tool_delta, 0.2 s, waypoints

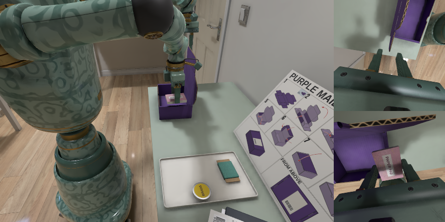R 32 385 651, 2 100 0, 16 0 -99, 57. L 92 268 919, 1 98 -22, -100 -1 -8, 34. Base. Camera 505, -1 58 82, 100 1 0

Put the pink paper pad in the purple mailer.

R510449499501501505497 L500500500 B500500500
